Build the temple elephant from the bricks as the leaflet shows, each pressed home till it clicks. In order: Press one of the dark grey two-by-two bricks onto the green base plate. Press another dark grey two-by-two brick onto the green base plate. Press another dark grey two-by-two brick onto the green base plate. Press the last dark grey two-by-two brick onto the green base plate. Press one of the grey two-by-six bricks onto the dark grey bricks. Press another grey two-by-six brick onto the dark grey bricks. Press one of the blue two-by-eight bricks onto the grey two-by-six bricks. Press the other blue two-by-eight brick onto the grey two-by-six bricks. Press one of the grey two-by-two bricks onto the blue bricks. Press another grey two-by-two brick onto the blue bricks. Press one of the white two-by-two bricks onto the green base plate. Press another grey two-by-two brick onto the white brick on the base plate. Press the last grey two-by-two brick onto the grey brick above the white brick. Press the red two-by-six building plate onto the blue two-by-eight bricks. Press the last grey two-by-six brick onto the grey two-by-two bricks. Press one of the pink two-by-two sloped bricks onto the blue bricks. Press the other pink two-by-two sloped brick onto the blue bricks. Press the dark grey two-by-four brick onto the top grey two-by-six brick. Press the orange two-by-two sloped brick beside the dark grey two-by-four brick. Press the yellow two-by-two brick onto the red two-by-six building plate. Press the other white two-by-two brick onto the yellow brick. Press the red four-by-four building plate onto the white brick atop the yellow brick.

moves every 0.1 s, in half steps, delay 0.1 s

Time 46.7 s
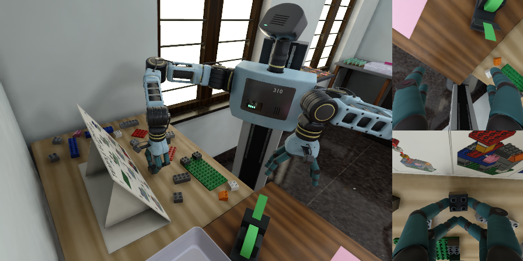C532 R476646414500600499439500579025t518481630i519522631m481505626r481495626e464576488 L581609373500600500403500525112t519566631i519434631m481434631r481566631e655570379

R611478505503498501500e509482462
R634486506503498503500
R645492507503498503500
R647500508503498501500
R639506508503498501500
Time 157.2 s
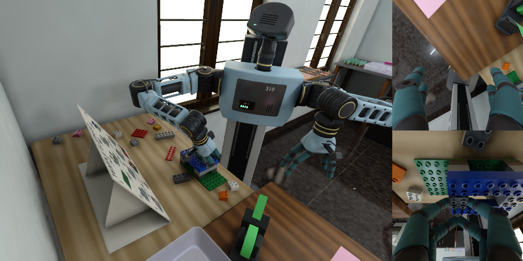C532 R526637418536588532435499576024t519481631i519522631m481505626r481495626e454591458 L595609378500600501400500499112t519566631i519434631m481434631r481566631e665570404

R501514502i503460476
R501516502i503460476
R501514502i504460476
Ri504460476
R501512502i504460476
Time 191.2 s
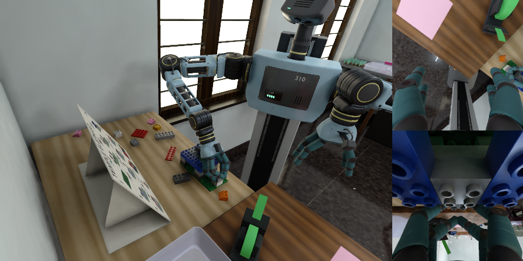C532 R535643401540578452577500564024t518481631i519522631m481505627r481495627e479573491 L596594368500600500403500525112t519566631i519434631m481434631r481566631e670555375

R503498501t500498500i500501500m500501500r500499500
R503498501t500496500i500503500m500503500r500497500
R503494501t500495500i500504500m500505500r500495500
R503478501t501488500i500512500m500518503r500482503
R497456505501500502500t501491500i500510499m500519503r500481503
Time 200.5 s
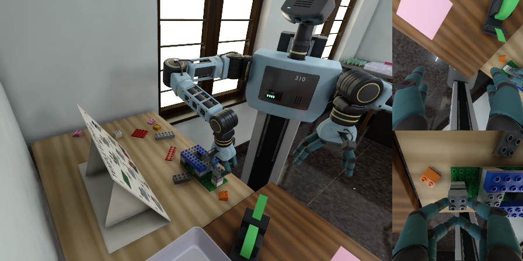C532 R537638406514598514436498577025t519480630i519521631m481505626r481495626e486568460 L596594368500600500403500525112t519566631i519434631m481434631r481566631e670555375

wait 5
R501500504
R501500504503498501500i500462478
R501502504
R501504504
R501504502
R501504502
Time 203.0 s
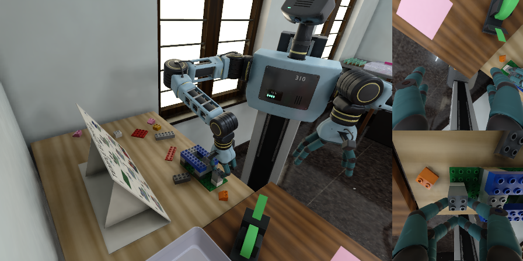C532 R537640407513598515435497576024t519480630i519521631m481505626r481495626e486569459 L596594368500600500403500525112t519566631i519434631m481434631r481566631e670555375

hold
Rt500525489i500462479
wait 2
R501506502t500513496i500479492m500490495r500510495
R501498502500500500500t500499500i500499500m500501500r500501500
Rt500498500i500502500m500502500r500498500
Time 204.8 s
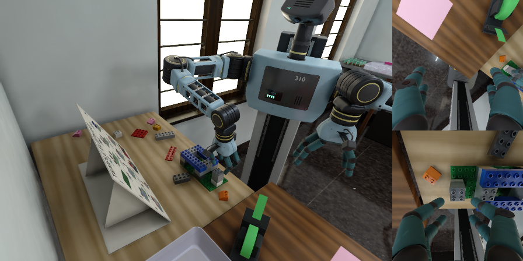C532 R537633407513598515435497576046t519469631i519531631m481530631r481470631e486565460 L596594368500600500403500525112t519566631i519434631m481434631r481566631e670555375

Rt500495501i500505501m500506501r500494501
Rt500484503i500516503m500517503r500483503
Rt500473502i500527502m500527502r500473502
Rt500472499i500528499m500528499r500472499
Rt500480497i500522497m500522497r500478497
hold
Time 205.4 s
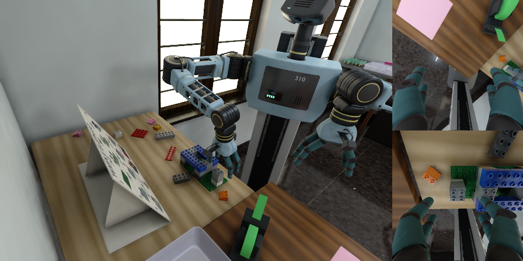C532 R537633407513598515435497576085t519448634i519549634m481549634r481451634e486565460 L596594368500600500403500525112t519566631i519434631m481434631r481566631e670555375

hold
hold
R488498516t500506500i500494500m500494500r500506500
R473496534t500513500i500488500m500488500r500512500
R447492559t500512500i500488500m500488500r500512500
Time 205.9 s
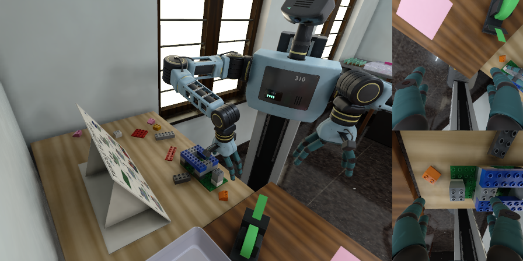C532 R536633407513598515435497576112t519435631i519565631m481565631r481435631e486565461 L596594368500600501403500525112t519566631i519434631m481434631r481566631e670555375

R426490578t500511500i500489500m500489500r500511500
R410490594t500512498i500489500m500489500r500511500
R402492600t500512493i500489496m500489496r500511497
R407494597501496502500t500514487i500489491m500489491r500511492
R414496586499490503500t500516484i500485485m500485485r500513486
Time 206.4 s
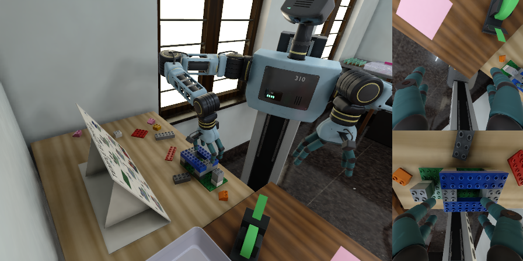C532 R521631424513598514436498576074t519456629i519547631m481547631r481453631e479565483 L596594368500600501403500525112t519566631i519434631m481434631r481566631e670555375

R417500577495472506500t500512487i500485484m500485484r500515483
R416504573492454507500t500505494i500488487m500488487r500512486
R414514565487438511500t500502497i500495494m500495494r500505494
R413526555484428509500t500499500i500499499m500499499
R415544537483426507500t500504498i500495499m500495499r500505499
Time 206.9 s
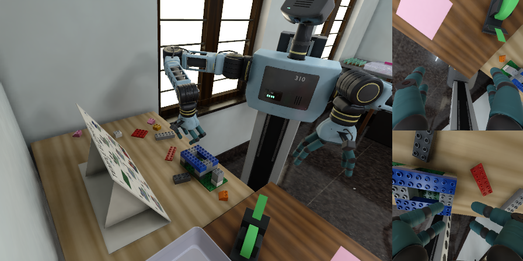C532 R504632440508599512422499563040t519472613i519528613m481528613r481471614e481567509 L596594368500600501403500525112t519566631i519434631m481434631r481566631e670555375

R421558521483432507500t500501499i500499498m500499498r500502498
R440564509487448504500t500504498i500494497m500494497r500507497
R463560503490464503500t500499500i500501499m500501499r500499499
R484548501
R494534502
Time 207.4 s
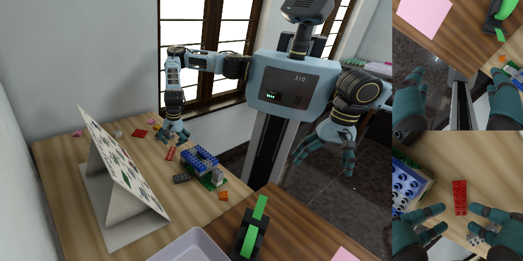C532 R486644446501600501402501517033t519475611i519524611m481524611r481476611e484568519 L596594368500600500403500525112t519566631i519434631m481434631r481566631e670555375

R500518500498498501500
hold
hold
hold
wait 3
R503498501
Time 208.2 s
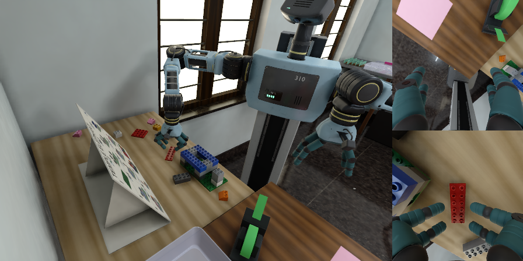C532 R485649446500600500401500514037t519473611i519526611m481526611r481473611e484568518 L596594368500600500403500525112t519566631i519434631m481434631r481566631e670555375

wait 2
R502512499
R502528499501500502500
R503540501
R503544501
R503536501
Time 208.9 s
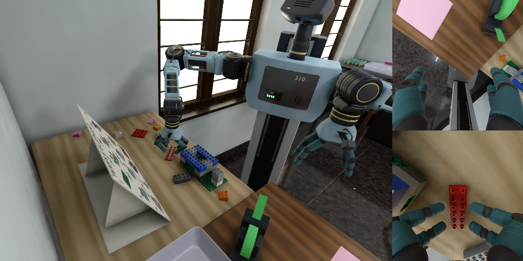C532 R485654446500600500401500514037t519473611i519526611m481526611r481473611e483568516 L596594368500600500403500525112t519566631i519434631m481434631r481566631e670555375

R503524501
R503512501
hold
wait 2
Rt500510498i500491498m500491498r500510498
hold
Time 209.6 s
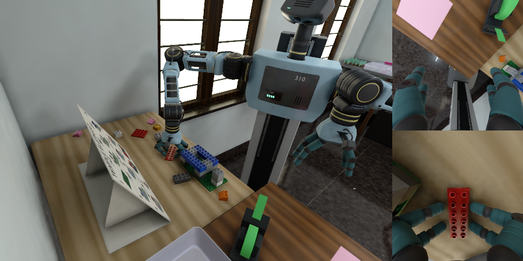C532 R485658446500600500401500514037t519473611i519526611m481526611r481473611e482569514 L596594368500600500403500525112t519566631i519434631m481434631r481566631e670555375

Ri500491498m500491498
Rt500501498i500498498m500498498r500502498
Rt500503497i500495496m500495496r500504496
Rm500496497r500504497
Rt500502499i500496498
Rt500502500i500497499m500497499r500503499
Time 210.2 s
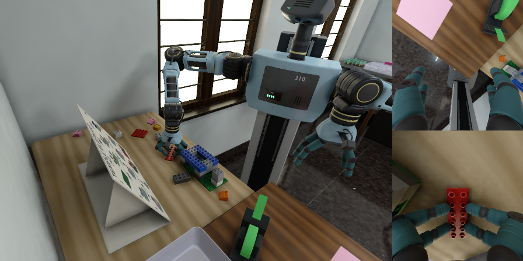C532 R485658446499600500401499514020t519482608i519519608m481518608r481482608e482569514 L596594368500600500403500525112t519566631i519434631m481434631r481566631e670555375

Ri500496499m500496499r500504499
Rt500503499i500495498m500495498r500504498
Ri500494497m500494497r500505497
Rt500504498r500506497
R501492502i500493497m500493497
R501472502t500505497i500492496m500492496r500507496
R503442501
R504414501t500506496i500491494m500491494r500508495
R508402504500504500500e513494529
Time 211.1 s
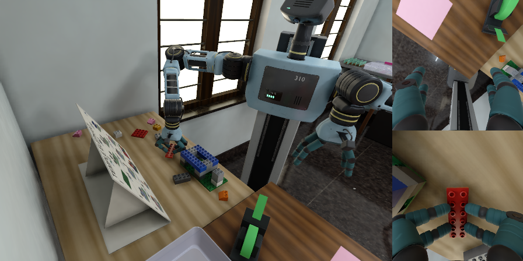C532 R485652446499600500401499514020t519482608i519518608m481518609r481482608e483569516 L595594368500600501403500525112t519566631i519434631m481434631r481566631e670555375

R512408505500512500500t500507496i500490494m500490493r500509495e512498525
R522424503500528500500e509500516
R535440499500544500500i500489492m500489492r500511493e503500503
R553458487502562499500t500508495i500488492m500488492
R564474471502576499500
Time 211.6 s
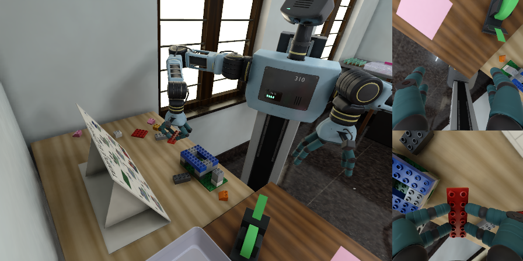C532 R489635446499600499404499528020t519482608i519518608m481518609r481482608e485568522 L596594368500600500403500525112t519566631i519434631m481434631r481566631e670556375

R571486459500578500500t500509494i500487491m500487490r500512492
R569496453500572500500
R566502450500554500500i500486490m500486490r500513492
R567508447499532498500t500510493i500485489m500485489r500514491e480490412 Le500500500
R564516450
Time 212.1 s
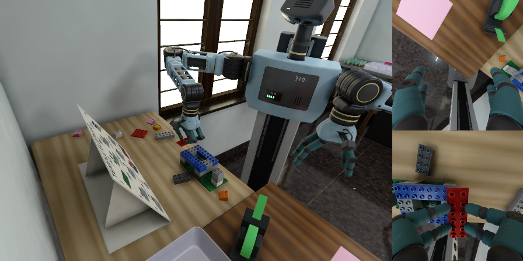C532 R504633436499600501433499574020t519482608i519518608m481518609r481482608e481567509 L596594368500600500403500525112t519566631i519434631m481434631r481566631e670556375

R552526458t500511493i500484488m500484488r500515490
R535532472
R519532488t500511492i500483487m500483487r500516489
R508524498
R503512501t500512491m500482485r500517488
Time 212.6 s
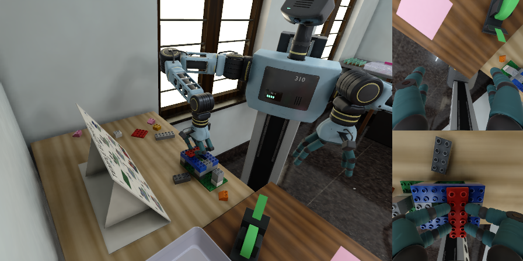C532 R513639428500600501436499577020t519482608i519518608m481518609r481482608e478567495 L596594368500600500403500525112t519566631i519434631m481434631r481566631e670555375

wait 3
Rt500510493i500485489m500485488r500514491
Rt500508495i500488492m500488491r500511494
Rt500506497i500491494m500491494r500508496
Rt500504498i500494496m500494496r500504498
Rt500502499i500497498m500496497r500502499
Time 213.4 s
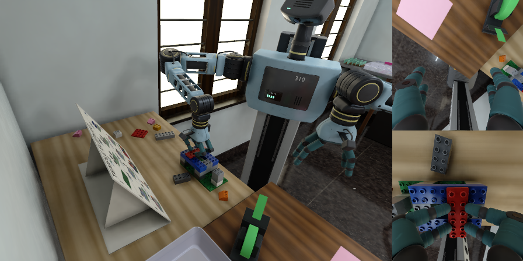C532 R513640428500600500436500577020t519482608i519518608m481518609r481482608e478567494 L596594368500600500403500525112t519566631i519434631m481434631r481566631e670556375

hold
hold
R503500501501502502500
R503500501501504502500
R503502501
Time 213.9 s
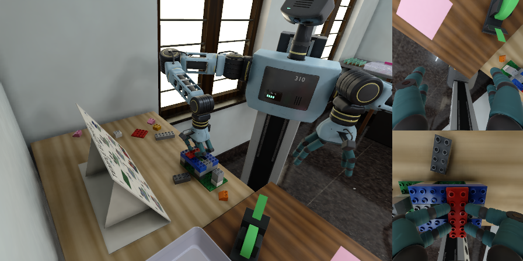C532 R513640428500600500436499577020t519482608i519518608m481518608r481482608e478567494 L596594368500600500403500525112t519566631i519434631m481434631r481566631e670556375

R500502500
R500504500
R501504502
hold
R503502501
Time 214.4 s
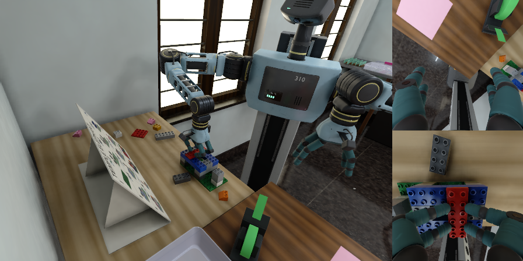C532 R513641428499600501437499578020t519482608i519518608m481518608r481482608e478567494 L596594368500600500403500525112t519566631i519434631m481434631r481566631e670555375

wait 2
R503506501
R503510501
R501516502
R501520502
R501524502
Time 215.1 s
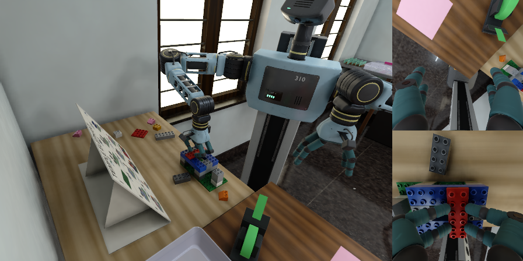C532 R513641428499600500437499578020t519482608i519518607m481518607r481482607e478567494 L596594369500600500403500525112t519566631i519434631m481434631r481566631e670555375

R501526502m500497500
R501524502
hold
hold
R501510502m500497500r500502500
R501500502500502500500t500501500i500499500m500499500r500501500
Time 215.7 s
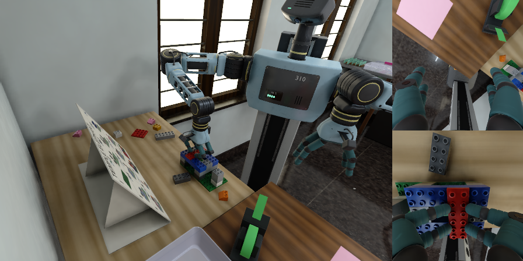C532 R513642428499600500437499578020t519483607i519519607m481519607r481482606e478568493 L596594369500600500403500525112t519566631i519434631m481434631r481566631e670556375

R501498502t500499500i500501500m500501500r500499500
Rt500498500i500502500m500502500r500498500
hold
R503498501r500498500
Rt500498500
Rt500498501i500501501m500501501r500498501
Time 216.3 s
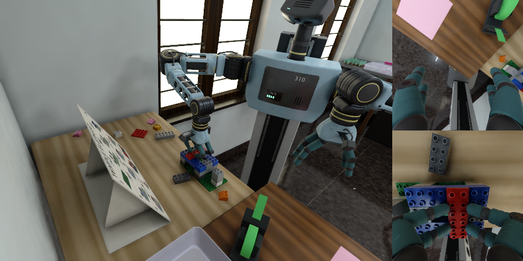C532 R513642428499600500438499578024t519481607i519521607m481521607r481481607e478568494 L596594368500600500403500525112t519566631i519434631m481434631r481566631e670556375

R500496500m500501502r500498502
R501492502t500498502i500501502r500498502
R501484502i500501501m500501501
R503474501i500501501r500499501
R503466501
R503464501
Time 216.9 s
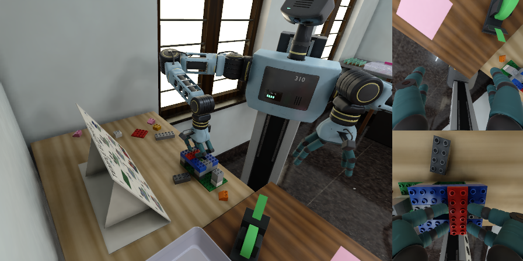C532 R513640428499600500438499578028t519478609i519522609m481522609r481478609e478567494 L596594368500600500403500525112t519566631i519434631m481434631r481566631e670555375

R501474502
hold
hold
hold
Rm500501501
R503498501t500495507i500505507m500505507r500494507
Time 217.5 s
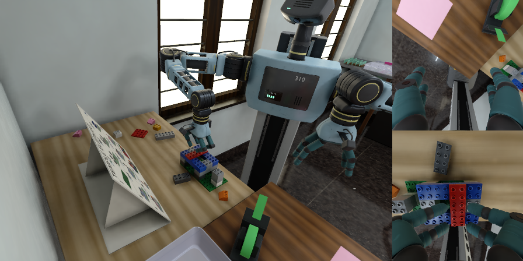C532 R513635428499600500438499578028t519478609i519522609m481522609r481478609e478566495 L596594368500600500403500525112t519566631i519434631m481434631r481566631e670555375

Rt500482517i500519518m500519518r500481518
Rt500468520i500534521m500534521r500466521
Rt500465514i500534516m500534516r500466516
Rt500477506i500527506m500527506r500473506
hold
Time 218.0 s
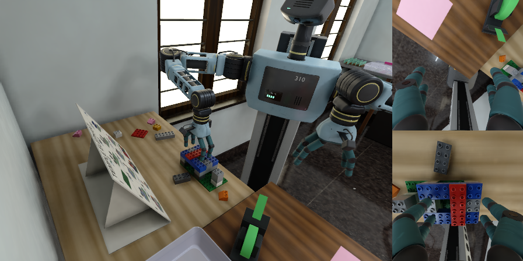C532 R513634428499600500438499578098t519442631i519556631m481556631r481444632e478566495 L596594368500600500403500525112t519566631i519434631m481434631r481566631e670555375

Rt500495499r500493499
hold
R501496502t500504499i500494500m500494500r500506500
R497484505t500512500i500488500m500488500r500512500
R493468511500502500500t500512500i500488500m500488500r500512500
R478458530500504500500t500512500i500489500m500489500r500511500
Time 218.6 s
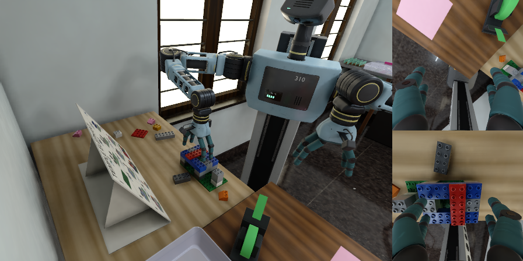C532 R513634428499600500438499578108t519438631i519562631m481563631r481437631e479566495 L596594368500600500403500525112t519566631i519434631m481434631r481566631e670556375

R460460553500508500500t500512500i500489500m500489500r500511500
R439474580500512500500t500512500i500489500m500489500r500511500
R423492600500514500500t500512500i500489500m500489500r500511500
R412510612500516500500t500512500i500489500m500489500r500511500
R407522618502518499500t500510500i500489500m500489500r500511500e570520635
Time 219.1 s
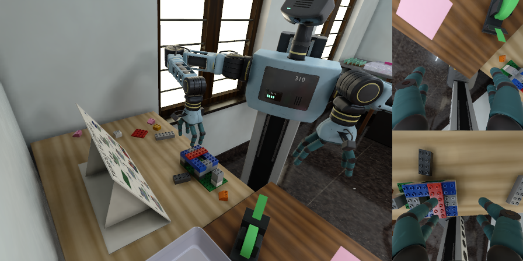C532 R503627441499600499443500582068t519459631i519544631m481544631r481456631e482567515 L596594368500600501403500525112t519566631i519434631m481434631r481566631e670556375

R407530618503518501500t500505500i500490500m500490500r500510500e576516621
R409534617503518501500t500503500i500495500m500495500r500505500e578514601
R414538611503516501500e572506582
R419540603501514502500t500506499i500493499m500493499r500507499e564506562
R438544583501510502500t500501500i500499500m500499500r500501500
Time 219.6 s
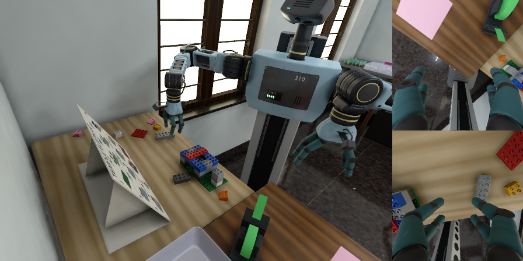C532 R483633466500600499454501589047t519469631i519533632m481533631r481467631e499570541 L596594368500600501403500525112t519566631i519434631m481434631r481566631e670555375

R459544557501506502500t500499500i500499500m500499500r500501500
R478538530503504501500i500501500
R492530513
R499518504
hold
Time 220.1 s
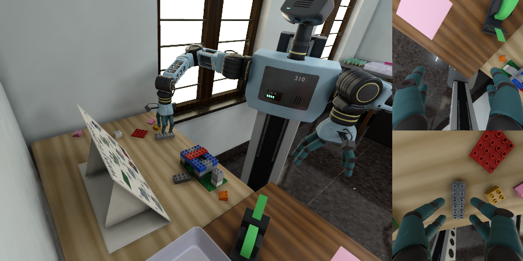C532 R474642478500600500459500591044t519470631i519530631m481530631r481470631e505570546 L596594368500600500403500525112t519566631i519434631m481434631r481566631e670556375

hold
hold
hold
R502512499t500502499i500496499m500496499r500504499
R503524501t500507499i500489498m500489498r500511498
R503534501t500503500i500495499m500495499r500505499
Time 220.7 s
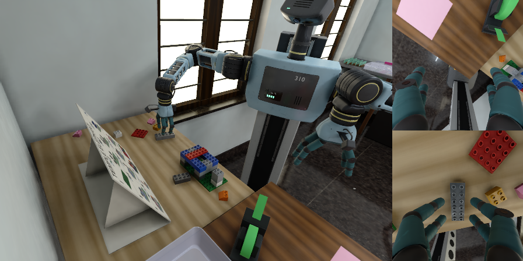C532 R474644478500600500459500591044t519470631i519530631m481530631r481470631e505570545 L596594368500600500403500525112t519566631i519434631m481434631r481566631e670556375

R503534501t500500501i500502501m500502501r500498501
R503528501498500501500i500505501m500505501r500495501
R503520501e496506495
R503510501t500499500e499508498
hold
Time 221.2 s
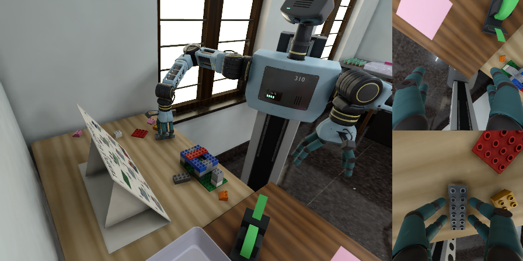C532 R474651478500600500459500591039t519472631i519528631m481528631r481472631e503569544 L596594368500600500403500525112t519566631i519434631m481434631r481566631e670556375

hold
hold
Rt500511500i500489500m500489500r500511500
Rt500506498i500491498m500491498r500509498
Rt500504500i500497500m500496500r500504500
